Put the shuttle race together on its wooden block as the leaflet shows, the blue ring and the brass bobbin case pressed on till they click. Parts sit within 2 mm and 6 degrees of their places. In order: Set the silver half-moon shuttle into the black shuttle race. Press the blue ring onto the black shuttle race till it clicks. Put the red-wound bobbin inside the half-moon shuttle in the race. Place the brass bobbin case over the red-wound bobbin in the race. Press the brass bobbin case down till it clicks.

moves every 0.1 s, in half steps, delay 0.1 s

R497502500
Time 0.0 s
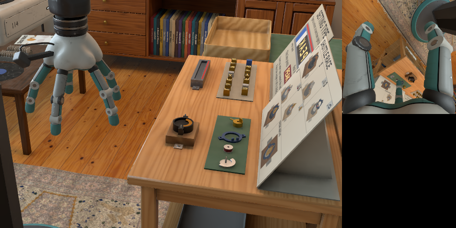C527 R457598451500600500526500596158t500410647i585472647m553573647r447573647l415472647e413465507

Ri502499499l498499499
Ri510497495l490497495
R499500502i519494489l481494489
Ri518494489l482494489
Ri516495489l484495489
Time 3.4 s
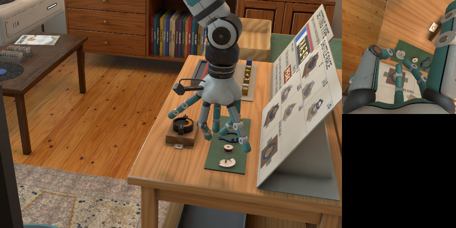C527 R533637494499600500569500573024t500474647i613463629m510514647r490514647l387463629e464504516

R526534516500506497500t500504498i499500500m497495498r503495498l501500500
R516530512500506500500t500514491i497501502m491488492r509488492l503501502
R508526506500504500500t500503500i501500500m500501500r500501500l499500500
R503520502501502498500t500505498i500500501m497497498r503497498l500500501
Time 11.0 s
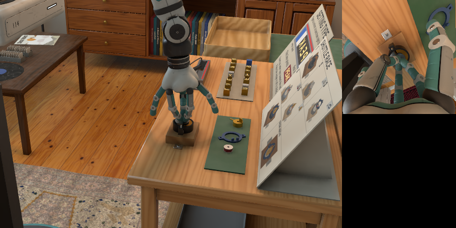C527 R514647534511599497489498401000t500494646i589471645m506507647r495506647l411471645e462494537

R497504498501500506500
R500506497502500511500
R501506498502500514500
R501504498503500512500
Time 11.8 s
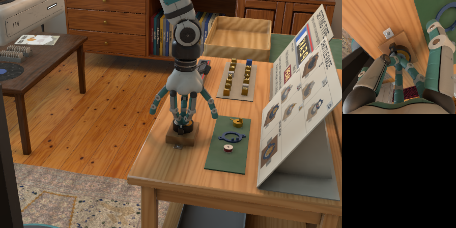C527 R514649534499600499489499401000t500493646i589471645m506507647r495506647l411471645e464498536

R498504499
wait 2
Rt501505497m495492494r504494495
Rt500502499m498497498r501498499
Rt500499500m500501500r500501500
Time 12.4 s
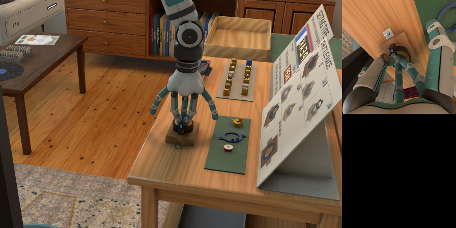C527 R514649534497600500489500401001t500492646i589471645m506507647r494506647l411471645e465499536

Rr500501500
Rt500499500m500501500r500501500
Rt500499500m501501500r499501500
Rt500497500m502502500r498502500
Rt500495500i508498496m503504499r496505499l492498496
Ri516495491r496506499l485495491
Rt500495501i516495491m501503500r497506500l484495490
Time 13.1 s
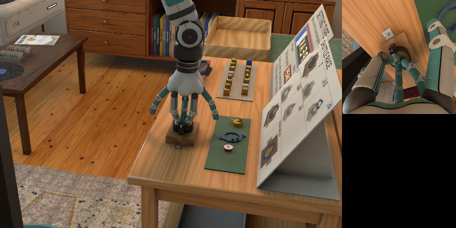C527 R514649534497600500489500401009t500489645i593470643m509510647r492509646l407470643e465499536

Ri514495490r498505501l485495490
R497494500t500495502i509497493
R496486499498500499500t500496502i506498494l493498494
R497478498500500497500t500500501m499499499r499501500
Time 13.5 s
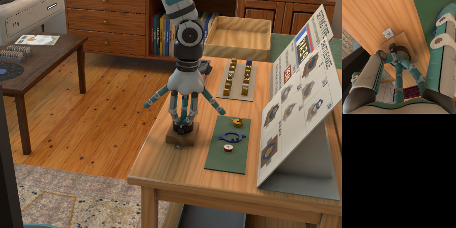C527 R514648534497600500489500401016t500484646i609464632m509512647r490514646l391464632e464499536

R498474499t500506497i501500499m497496497r502496498l500501500
R498476499500500497500t500501500i502500499m500501500r501498501l498500499
R498480499500500497500t500502499m499499500r500499500l499500499
R497488498t500504498i497501503m498497498r502498498l503501503
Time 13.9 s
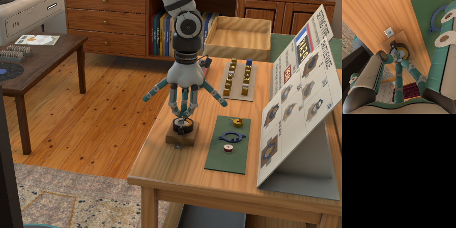C527 R514643534500600499489499401012t500487646i613463629m508511645r491513646l388464630e462494536

R497498498t500498501i499500500m501501501r501499501l499499499
Ri501499499r500500501l499499499
Rt500496502i503499497
Rm501502501
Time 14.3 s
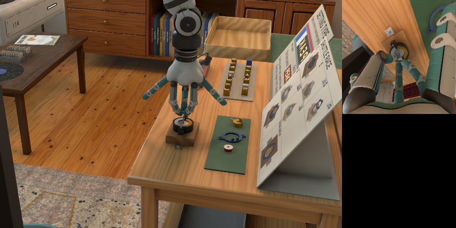C527 R514642534500600500489500401013t500485646i610464632m508511646r491512646l388463630e461493536

Rt500489504i499501501m507509504r494509504l503501503
Rt500471507i491503507m521529507r479528507l512504509
Rt500445505i482506513m532544505r468544505l519506514
Rt500445499i483505511m532545499r468544499l520507513
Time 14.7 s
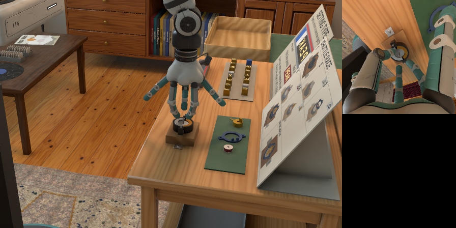C527 R514642534500600500489499401054t500465653i604466637m521528653r479528652l395466635e461493536

Ri485505507m522531496r477531496l517506509
Rt500477494i493502502m515521493r484522493
Rt500486495
hold
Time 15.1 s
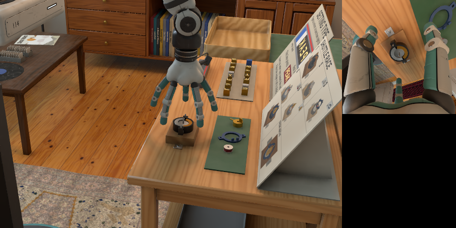C527 R514642534500600500489499401154t500414649i585472648m549568649r450569649l414472646e461493536

R498500499t500500498i499500499m501501498r499501498l502500500
R498492499500498500500t500506499i496501499m498497499r503497499l505501500
R504484498501496498500t500510500i493502500m496494500r505494500l508502500
R522478496501492498500t500510500i491503500m495493500r506492500l509503500
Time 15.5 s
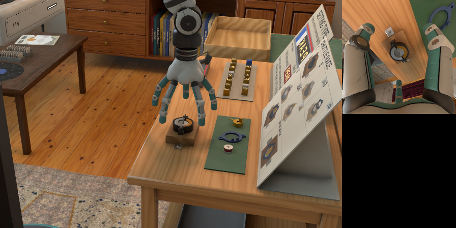C527 R515640534500600500490500401156t500414646i582473647m550569647r450570647l418473647e461493536

R542478496500488500500t500510500i490503500m494492500r506492500l510503500
R561488494500486500500t500508500i490504500m494491500r506491500l510503500
R575502492500484500500t500506500i490503500m494491500r506491500l510504500
R577512491500484500500t500505500i490504500m494491500r506491500l510504500
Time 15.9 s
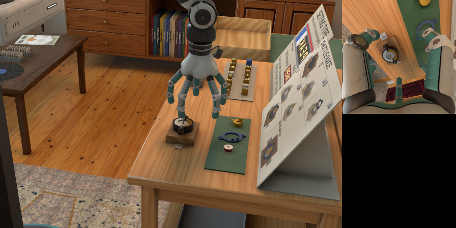C527 R526637533500600500499500400131t500426647i570477647m543559647r457559647l431477647e461494536

R575522492500484500500t500505500i489503500m493491500r507491500l511504500
R572530492501482498500t500507500i489504500m493491500r507491500l511503500
R565536492501482498500t500508500i489503500m493491500r507491500l511503500
R548540495500486497500t500508500i489504500m493491500r507491500l511503500
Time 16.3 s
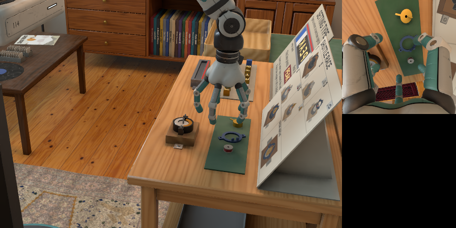C527 R543642532499600500513500401108t500434647i557482647m535548647r465548647l443482647e469507535

R531540498500490497500t500508500i495502500m497496500r503496500l505502500
R516530499500492500500t500509500i496501500m497496500r502496500l504502500
R504520498500496500500t500509500r501498500
Rt500505500
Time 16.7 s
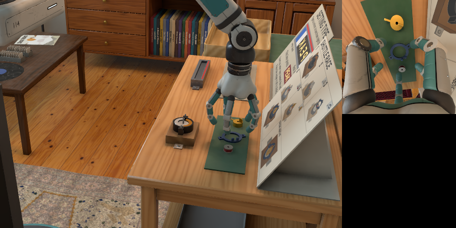C527 R549650531499600500520500402090t500445647i549484647m530542647r470542647l451484647e473519535

R498502499t500501500i498501500m499498500r501498500l502501500
Rt500504500i492503499m496494499r505494499l507502499
Rt500502500i499500500m500500499r501500500l501500500
R497502498i499500500m499499500r501499500l501500500
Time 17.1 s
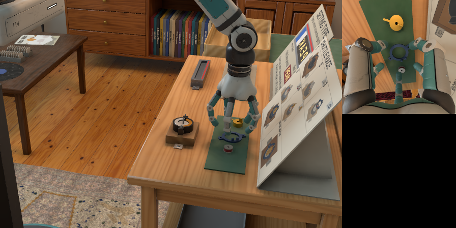C527 R549650531500600500520500402080t500450647i545486647m528538646r472538646l455486647e474520535

R497512498t500503500i498501500m498498500r501498500l503501500
R498524499501498498500t500505500i495502500m497496500r503496500l505501500
R498534499t500505500r503496500l505501500
R497536498t500505500l503501500
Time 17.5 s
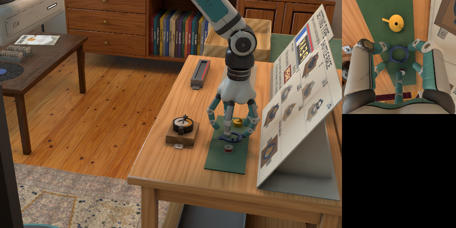C527 R550654531500600500521500402074t500454647i542486647m526536646r474536647l458486647e474522535

R498528499t500504499i496501499m497496499r502496499l505502499
R497518500t500501500i499500500m500499500r500499500l501500500
R497508500t500501500
R497504498l498500500
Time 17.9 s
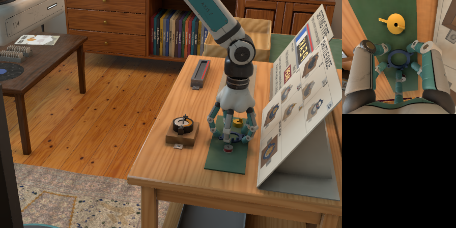C527 R550659531500600500521500402068t500457646i539487646m524533646r476533646l462487646e475527534

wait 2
Rt500501500i499501500m499499500r501500500l500500501
Rt500505500i496502500m497497500r503497500l504501500
hold
Rt500505500i495502500m497497500r502497500l504502500
Rt500505500i495502500m498497500r502497500l504502500
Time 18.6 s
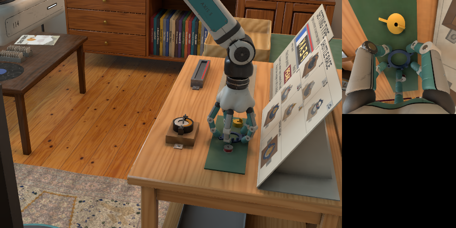C527 R549659531500600500521500402061t500462646i537488647m523532646r477531646l463487646e475527534

Rt500505500m498497500r502497500l504502500
Rt500505500i495502500m498497500r502497500l504502500
Rt500505500i495502500m498497500r502497500l504501500
Rt500499500i495502500m498496500r500501500l504501500
